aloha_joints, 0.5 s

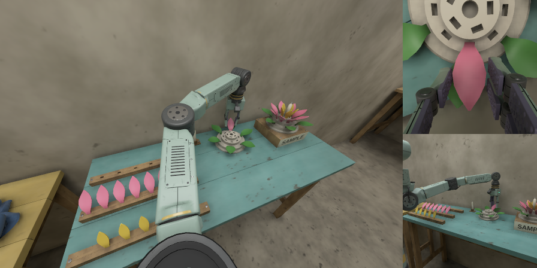R joints 0 102 88 60 82 97 137, 791 -327 911, 3 1 -100, 30 95 2, 41. Torso joints 611. Base. Camera 238 -20 1349, 74 -18 -65, -24 -97 0
[0.000, 1.781, 1.544, 1.045, 1.433, 1.688, 2.392, 0.34, 0.611, 0.000, 0.000, 0.000]

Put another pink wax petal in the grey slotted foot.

[0.010, 1.818, 1.526, 1.013, 1.413, 1.727, 2.408, 0.34, 0.611, 0.000, 0.000, 0.000]
